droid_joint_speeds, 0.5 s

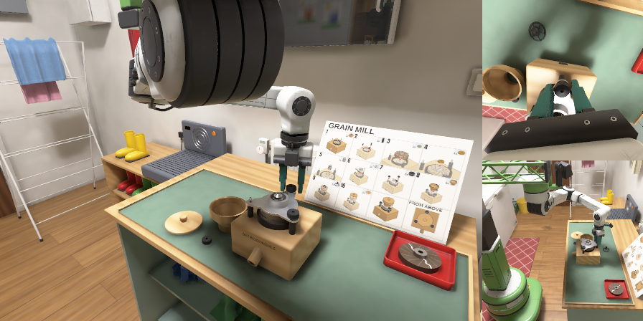R joints -70 81 102 109 -77 -80 118, 737 94 169, 0 0 -100, 35 -94 0, 35. Torso joints 427. Camera 149 -194 516, 73 57 -38, 61 -79 -3

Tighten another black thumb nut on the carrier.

[-0.05, -0.19, -0.15, 0.02, 0.14, -0.21, -2.17, 0.62, -0.001]
